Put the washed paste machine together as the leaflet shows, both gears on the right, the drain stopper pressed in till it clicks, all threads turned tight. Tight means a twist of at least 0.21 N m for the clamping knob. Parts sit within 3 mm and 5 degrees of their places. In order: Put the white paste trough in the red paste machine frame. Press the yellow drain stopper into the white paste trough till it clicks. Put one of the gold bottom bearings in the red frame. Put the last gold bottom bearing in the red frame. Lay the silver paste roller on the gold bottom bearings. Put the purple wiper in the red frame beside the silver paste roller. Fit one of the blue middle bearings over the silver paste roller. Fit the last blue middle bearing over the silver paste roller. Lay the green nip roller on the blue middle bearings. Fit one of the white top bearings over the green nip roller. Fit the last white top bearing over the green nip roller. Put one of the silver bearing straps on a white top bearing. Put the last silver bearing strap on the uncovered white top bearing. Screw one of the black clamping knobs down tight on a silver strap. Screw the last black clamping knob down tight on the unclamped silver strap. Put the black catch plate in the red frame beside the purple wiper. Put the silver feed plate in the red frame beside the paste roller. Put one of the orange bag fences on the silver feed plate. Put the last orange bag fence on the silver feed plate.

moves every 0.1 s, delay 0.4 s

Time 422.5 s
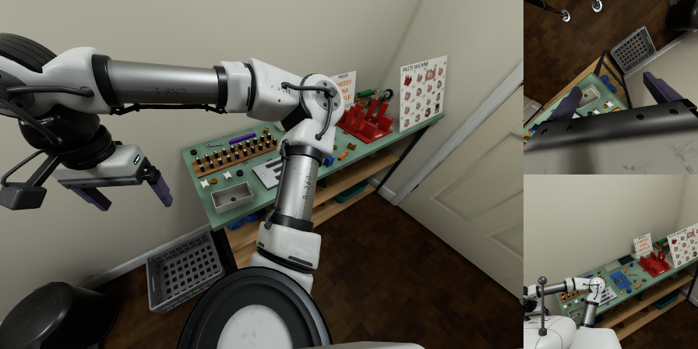C547 R439574299500600500400500492110e522537325

hold
R500498500
R500493500e500493500
R500486500e500486500
R500480500e500480500
R500475500e500477499
R500474500e500477499
R500477500e500479500
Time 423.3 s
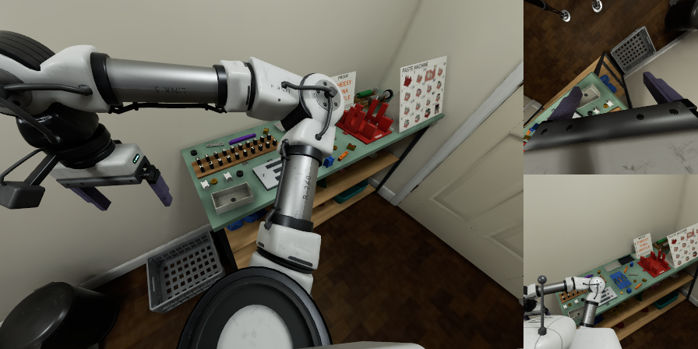C547 R439574299500600499400500492110e522538325

R500479500e500479500
R500479500e500479500
R500481500e500480500
R500481500e500480500
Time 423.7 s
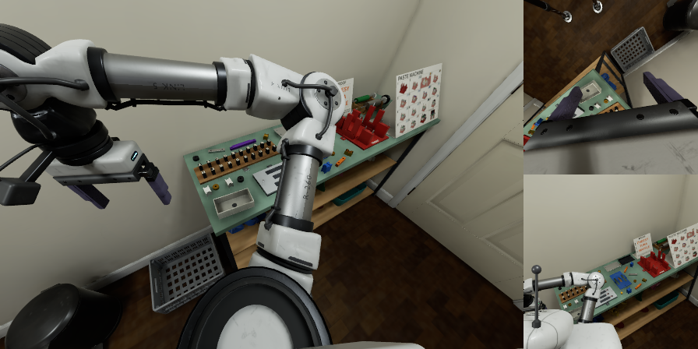C547 R439572299500600499400500493110e522538324

R500480500e500480500
R500480500e500480500
R500481500e500480500
R500481500e500480500
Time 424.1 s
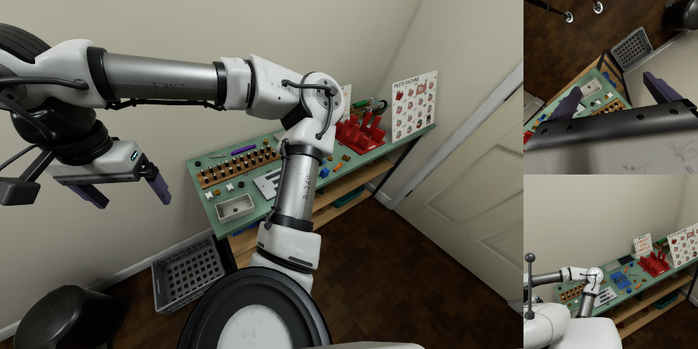C547 R439573299500600500400500493110e522538324

R500480500e500480500
R500482500e500481501
R500488500e501484501
hold
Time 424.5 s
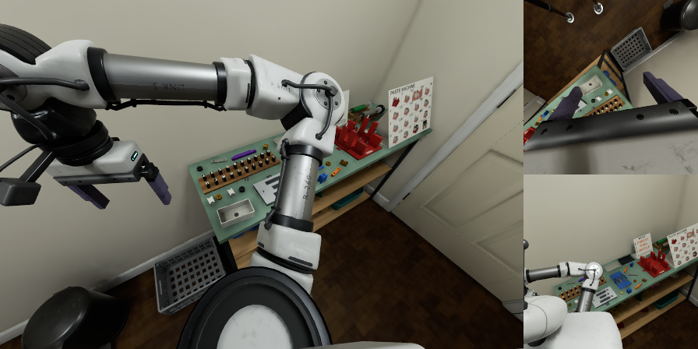C547 R439573299500600500400500492110e522538324

hold
hold
hold
hold
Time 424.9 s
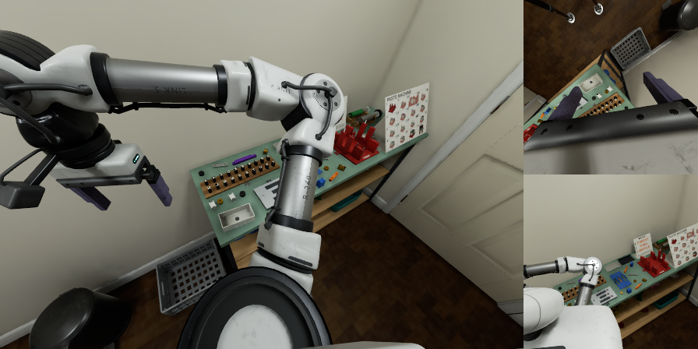C547 R439574299500600500400500492110e522538325

hold
B501498501
B502496501
B503493502
B504491503
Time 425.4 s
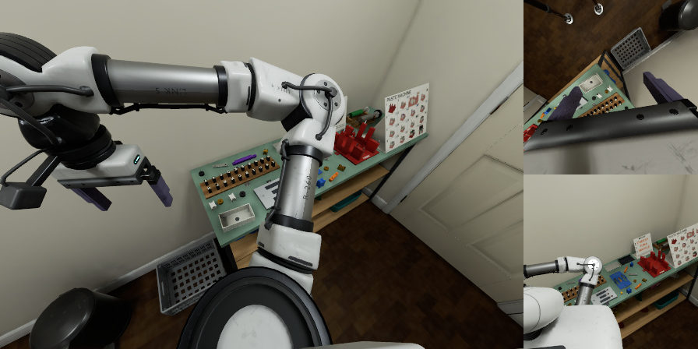C547 R439574299500600500400500492110e522537325

B505489504
B506486505
B507483506
B508481506
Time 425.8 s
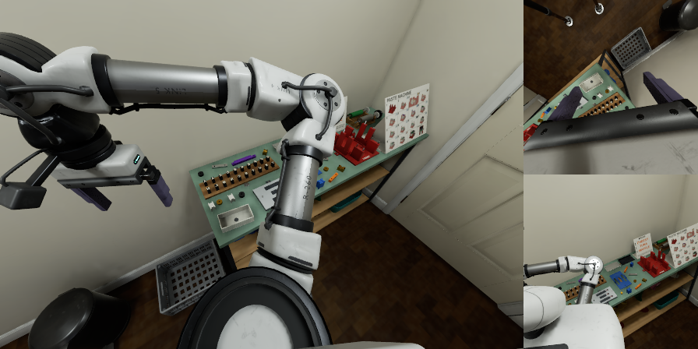C547 R439574299500600500400500493110e522537324

B509479507
B510477508
B511474509
B512472509
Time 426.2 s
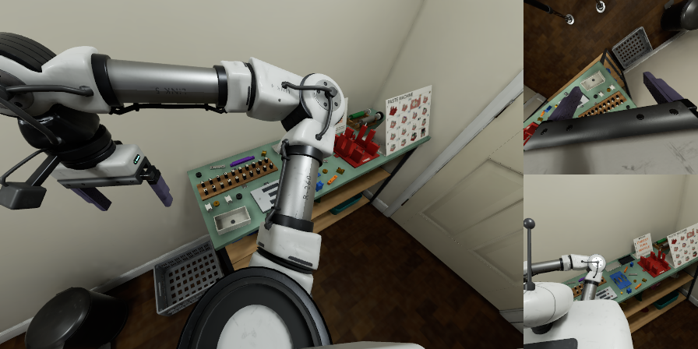C547 R439574299500600500400500493110e522537324

B512470510
B513469511
B514467512
B516465512
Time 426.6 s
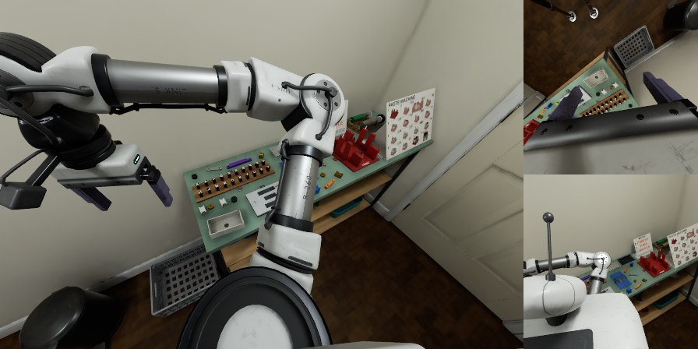C547 R439574299500600500400500492110e521537324

B516462513
B517461513
B517460514
B518459514
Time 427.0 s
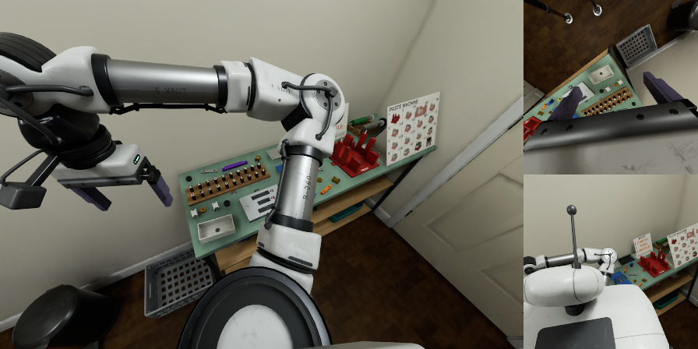C547 R439574299500600500400500493110e521537324

B519457515
B519456515
B519455515
B520454515
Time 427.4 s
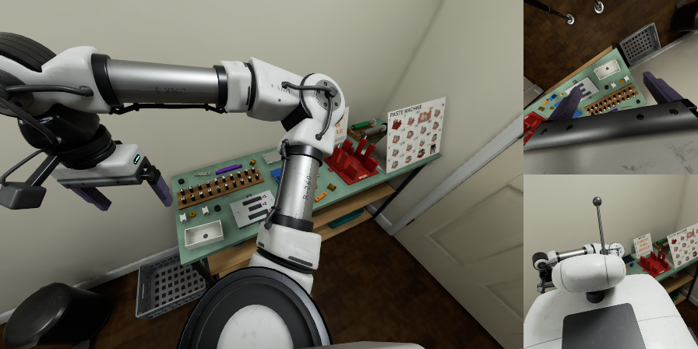C547 R439574299500600500400500493110e521537324

B521454516
B521453516
B520452516
B520452516
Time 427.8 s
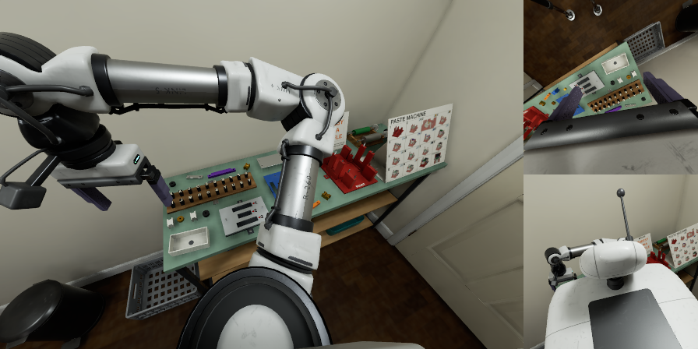C547 R439574299500600500400500493110e521537323

B521452517
B522452517
B521452517
B521452516
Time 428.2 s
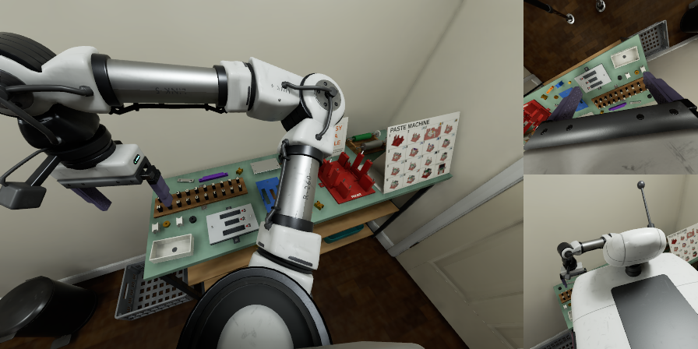C547 R439574299500600500400500493110e521537323

B521453516
B521453516
B520454516
B519454516
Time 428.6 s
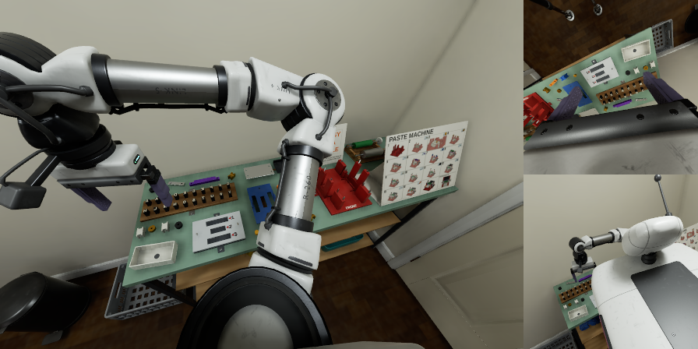C547 R439574299500600499400500493110e521537323

B519455515
B519456515
B519457514
B518458514
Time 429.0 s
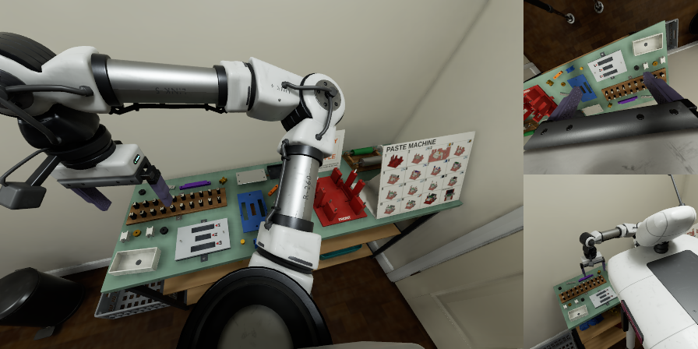C547 R439574299500600500400500493110e521537323

B518460514
B517461514
B516463513
B515464512
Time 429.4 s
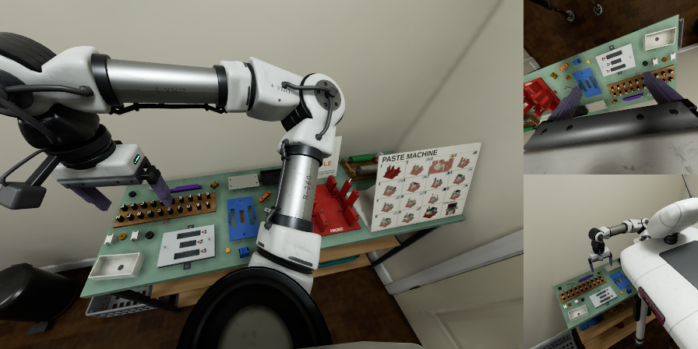C547 R439574299500600500400500493110e521537323

B515466511
B514468511
B513470510
B512472510
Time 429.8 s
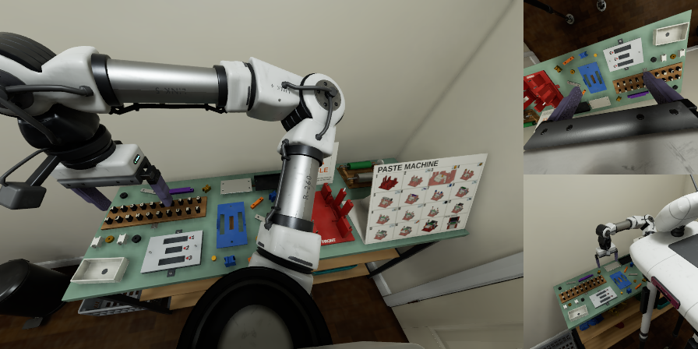C547 R439574299500600499400500493110e521537324

B511474509
B510477508
B509479507
B508481506
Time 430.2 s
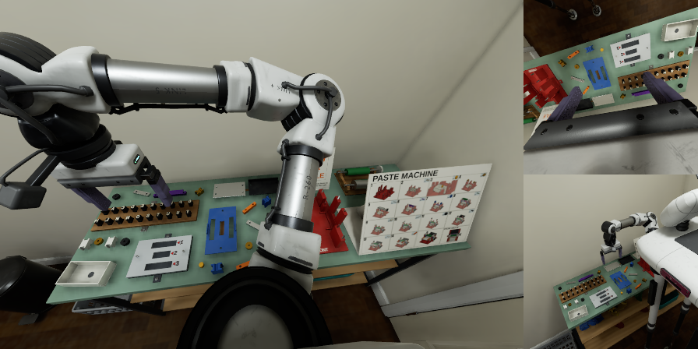C547 R439574299500600500400500493110e521537324

B507483506
B506486505
B505488504
B504491503
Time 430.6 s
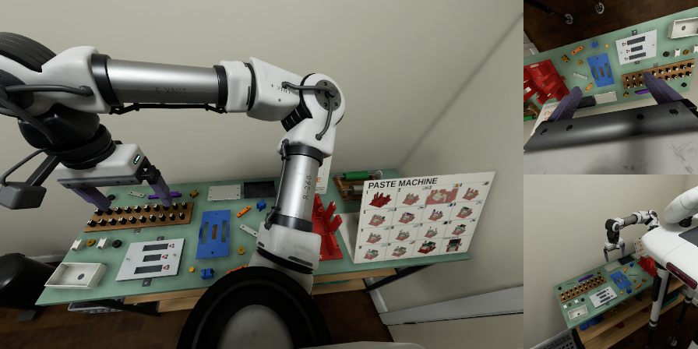C547 R439574299500600500400500493110e522537324

B503493502
B502496502
hold
hold
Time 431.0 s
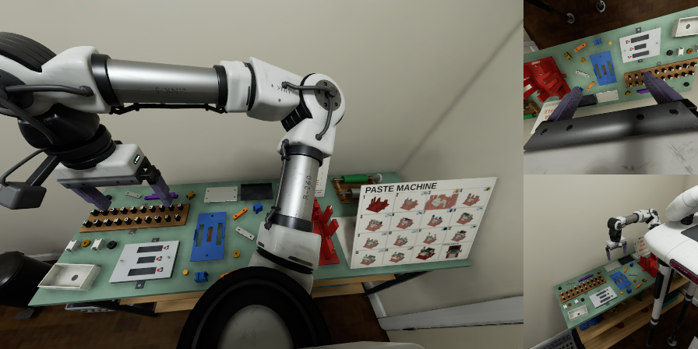C547 R439574299500600500400500493110e522537324

hold
hold
hold
R491507499500501500468
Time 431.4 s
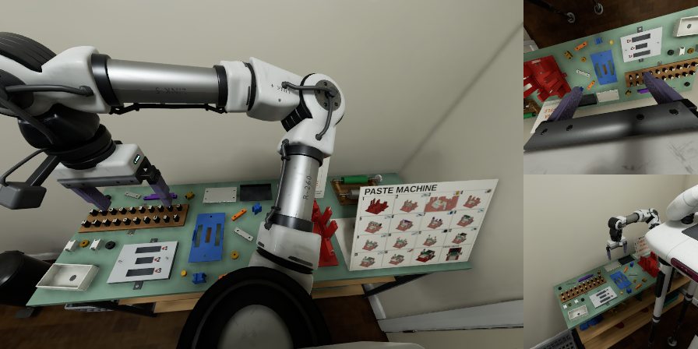C547 R439574299500600500400500493110e522537325

R481514497500503500500
R469523495500509500500e467509512
R461530494500515500500e458514515
R455536494500522501500e451520515
R452537493501527501500e452511508
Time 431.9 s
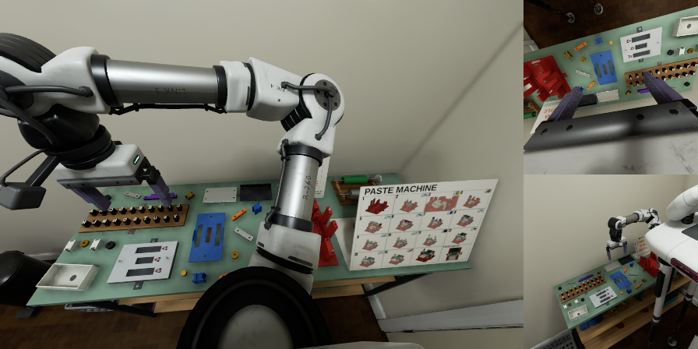C547 R438575299500600499400500493110e521537325

R451537492500530501500e450516506
R451537493500530501500e450517503
R452538493500530501500e451515499
R452537493501530501500
